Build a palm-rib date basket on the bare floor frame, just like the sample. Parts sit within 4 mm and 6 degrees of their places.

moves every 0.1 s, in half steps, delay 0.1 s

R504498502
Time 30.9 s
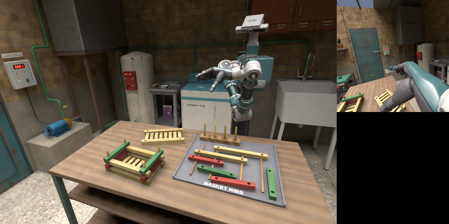C523 R541556469418556486459460582096t515488623i521606624m504606625r487607622l472604602e603612496

Rm500498500
Ri498500500m500481499r500489501l500498501
Ri496500500m500456485r500458494l502476507
Ri495500500m502445462r502437467l506446496
Rm502459456r503449447l507439468
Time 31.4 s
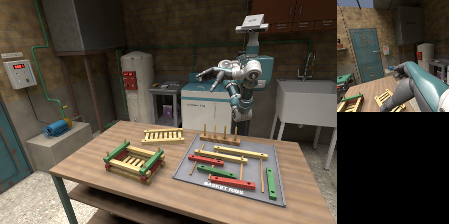C523 R541556469418556486458460582081t515488623i517606624m504561609r488563613l474577609e603612496

Ri498500500m502482469r502477457l505461455
Rl501489465
Rm500499494r500500496l500501484
Ri500499500m500500495r500501495
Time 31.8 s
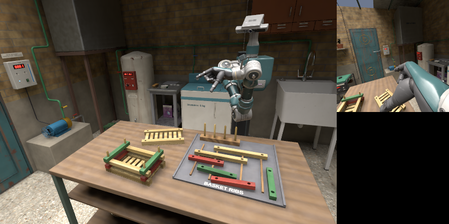C523 R541556469418556486458460582072t515488623i516605624m506543578r490540571l478539563e603612496

R502500502t500506501i500494501l501500497
R500502502t500511501i500489501e484502501
Rt500512501i500486498e480504501
R500500502t500511499i499486492
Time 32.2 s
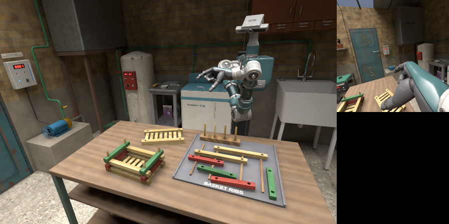C523 R541557469418556486458460582056t515498624i516593625m506543574r490540566l479539560e601612496

Rt500511494i500486485
Rt500512485i501489485
Rt500511484i501490491
Rt500509488i501490497
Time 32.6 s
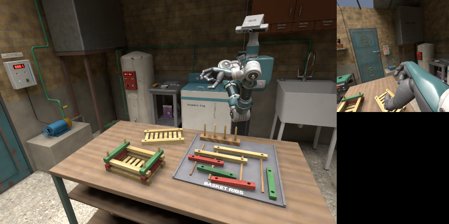C523 R541557469418556486458460582032t516513612i516576608m506543574r490540566l479539560e600612496

Rt501511495i500495500
R504498502t502510498i501495500
R506498504t501504500i501496500
hold
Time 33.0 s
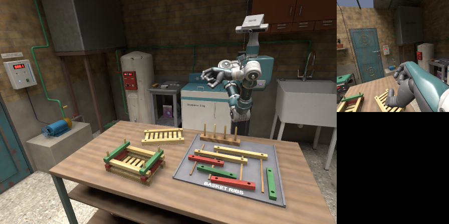C523 R541557469418556486458460582017t517524607i517569608m506543574r490540566l479539560e601612496

Rt500499500
R502498502t500502500
Rt500503500
Rt500502499i500498499r500500499l500500499 B500501499
Rt500502500i499500500r500500499 B503504491
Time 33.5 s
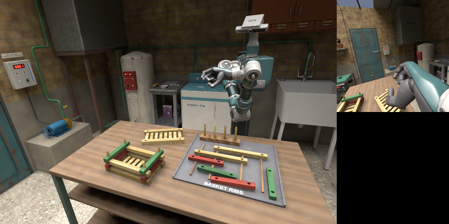C523 R541557469418556486458460582015t517526607i518567608m506543574r490540566l479539560e601612496

Rr501500500 B507510477
Ri500501500r500500501 B513517460
B518523446
B522528435
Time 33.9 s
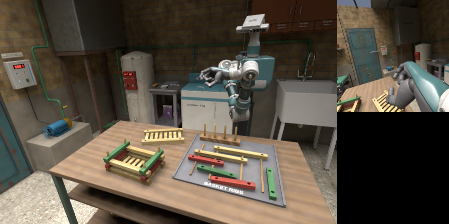C523 R537557472417556492465460584013t517527607i517567608m506543574r490540566l479539559e599612495

B525531427
B526533422
B527532421
B525531424
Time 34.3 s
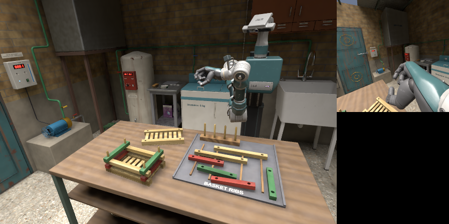C523 R530557482417556509482460590013t517527607i518567608m506543574r490540566l479539559e594612492

B523528431
B519525441
R504498502 B515519453
B510513468
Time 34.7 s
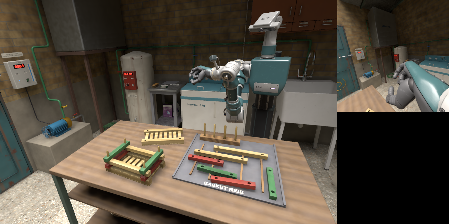C523 R525557493421556524499460591013t517527607i518567608m506543574r490540566l479539559e590612491

B505506484
hold
hold
hold
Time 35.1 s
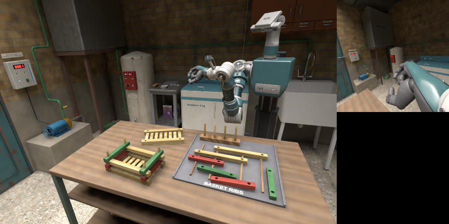C523 R524556496422556527503460591013t517527607i518567608m506543574r490540566l479539559e589612491

hold
hold
hold
R504496502500500502500
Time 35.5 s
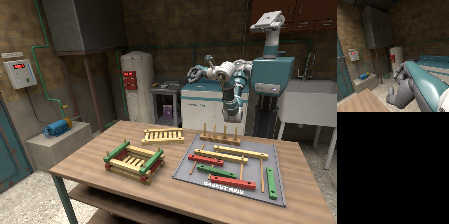C523 R524557496422556527503460591013t517527607i518567608m506543574r490540566l479539559e589612491

R502492506502502506500
R501488510503506510500
R499482512507508516500
R499476514509510521500
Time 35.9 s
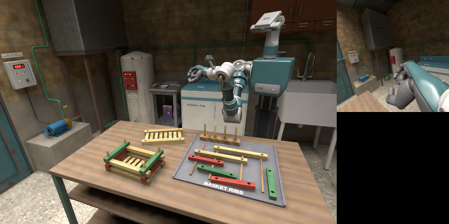C523 R524555497420552530507459591013t517527607i518567608m506543574r490540566l479539559e588613492

R499470516511512525500
R501464518512512531500
R503458518514512537500
R505454518518514541500
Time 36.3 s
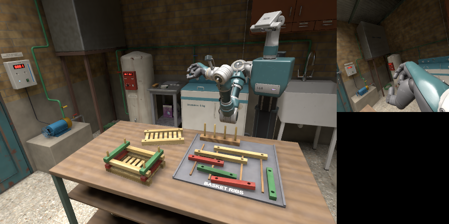C523 R523548501415534540522454586013t517527607i518567608m506543574r490540566l479539559e582615497

R509448515522514545500
R513446511525514549500
R518444505529512554500
R524444497533512556500
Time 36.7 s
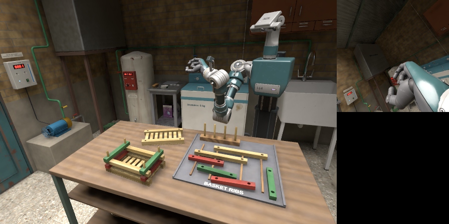C523 R524536504414499551545453576013t517527607i518567608m506543574r490540566l479539559e573617507

R529446488537510558500
R535450478543506562500
R538458466549504563500e450498579
R543470454555502563500e451494583
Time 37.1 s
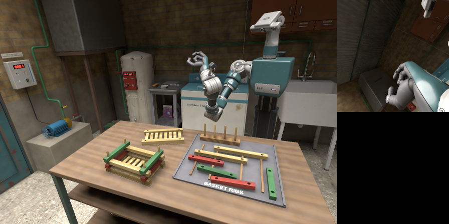C523 R530524500427452549568458560013t517527607i518567608m506543574r490540566l479539559e563617521

R543482442561498561500e451488587
R542500432567496560500e451482595
R536518426573494556500e452474600
R530536420579492552500e454466602
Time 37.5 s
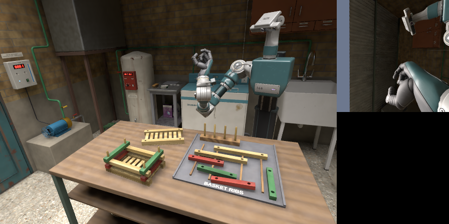C523 R539520487456412519584468544013t517527607i518567608m506543574r490540566l479539559e553614539

R524550419584492545500
R516556425584492537500
R508550434583494527500e459428596
R501534448577496516500e459412592
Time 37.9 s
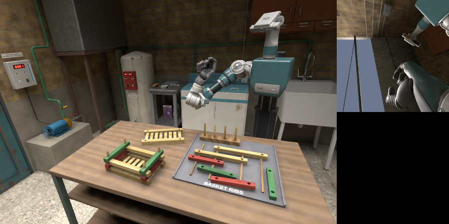C523 R544530469483408464590471532013t517527607i518567608m506543574r490540566l479539559e545603558

R498510460572500506500e461400586
R500490470566506496500e469392582
R501478480563510487500e479384583
R505482488563514479500e493384586
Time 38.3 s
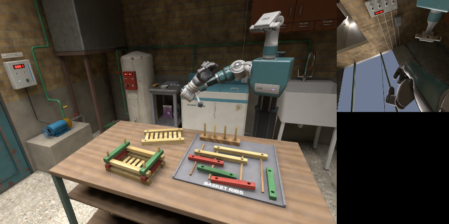C523 R543533460484435426591462514013t517527607i518567608m506543574r490540567l479539559e539583574

R506502494568516472500e506390580
R514536495572516468500e516410575
R523570491574510464500e517436557
R533596486574504460500e512462535
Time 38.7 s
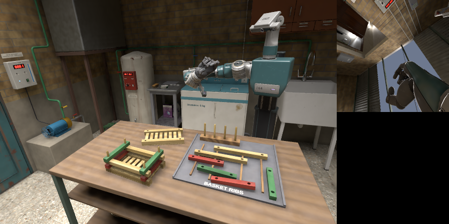C523 R543539457467480408582446482013t517527607i518567608m506543574r490540567l479539559e541565588

R541612480574502460500e503480512
R549620479574500462500e496486492
R555622479572502464500e485490473
R557620483570506466500e480494461
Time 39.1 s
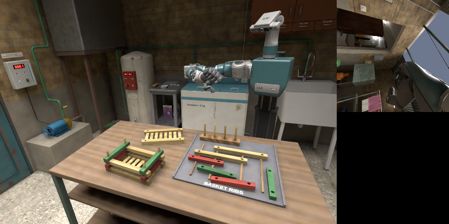C523 R550563454468536412566442452013t517527607i518567608m506543574r490540567l479539559e540562587

R555614489568510470500e479498451
R546606497563514475500e479494447
R538596504559520481500e481492441
R528584510557526487500e481492439
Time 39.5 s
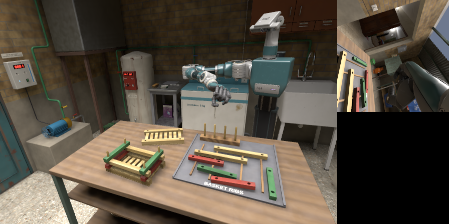C523 R559587453473576440551458424013t517527607i518567608m506543574r490540567l479539559e536561576

R519572517553532491500e483490441
R509562523546534497500e487482443
R501548526540538502500e489480445
R494536528534540508500e493476450
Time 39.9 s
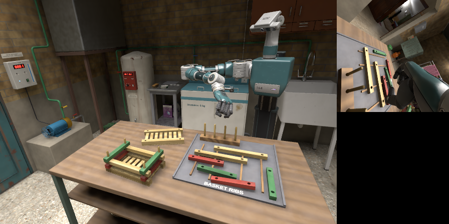C523 R561602458469592476530486406013t517527607i518567608m506543574r490540567l479539559e533558564

R492528528529540512500e493480450
R486518527525540513500e495478454
R484510527519538515500e498476458
R482504527515538519500e498476462
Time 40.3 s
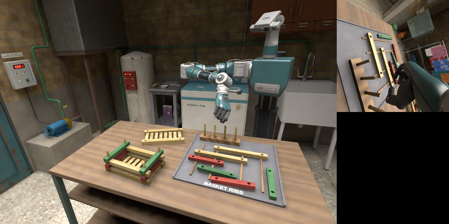C523 R558608464460592504503505400013t517527607i518567608m506543574r490540567l479539559e532554555

R482496527511536521500e500478464
R483488523507534520500e502478464
R483488521505530520500e502482470
R485484519501528520500e504482472
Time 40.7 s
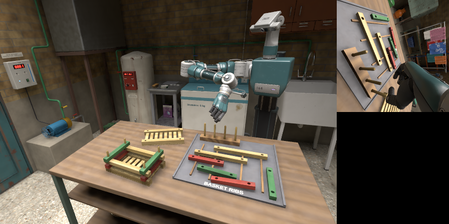C523 R554607470451585520478510403013t517527607i518567608m506543574r490540567l479539559e532550547

R487484517499526520500e503482474
R489482513499522520500e501482478
R489484511499518516500e503488482
R491484510497516514500e503490486
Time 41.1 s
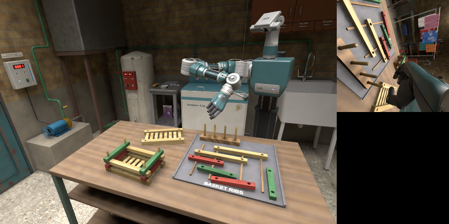C523 R550603474445578528461506408013t517527607i518567608m506543574r490540567l479539559e533546542

R493486510497514512500e505490486
R498488508497510510500e505490488
R500492504500506508500
R502496502
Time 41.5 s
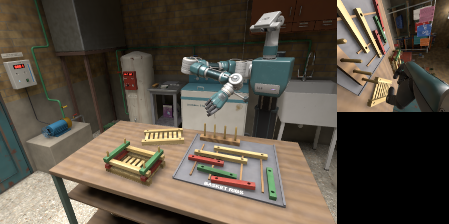C523 R548601475442575532453501412013t517527607i518567608m506543574r490540567l479539559e533544540

hold
R502498500
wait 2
R502502500
R498518502
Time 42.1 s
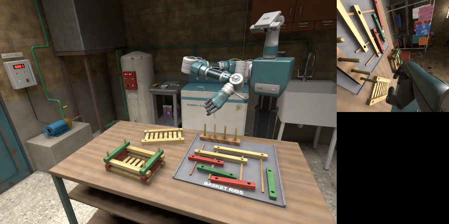C523 R548601475441574532452500412013t517527607i518567608m506543574r490540567l479539559e533544540

R492540506
R488558507498500502500
R484568507
R486560507e498526508
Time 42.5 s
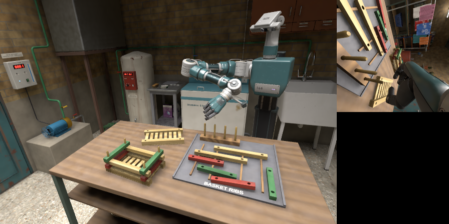C523 R545611476441574532452499412013t517527607i518567608m506543574r490540567l479539559e532550541

R490548505500500502500
R494532504
R498524504
R500512504
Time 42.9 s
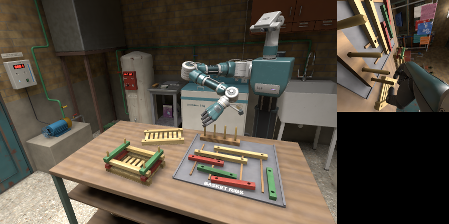C523 R543619477440574532452499412013t517527607i518567608m506543574r490540567l479539559e532553541

R502504502
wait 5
Rt500505499i500495500
R504500498
Ri500495500
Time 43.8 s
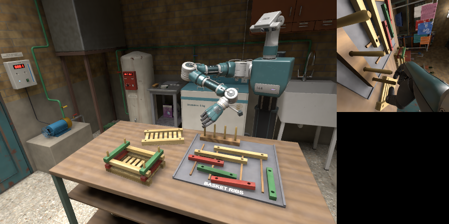C523 R543619478440574532452499412010t517529606i518565608m506543574r490540567l479539559e532554541

Rt501502500i501495500
Ri501495500
Rt500501500i500495500
Rt500503500i500495500
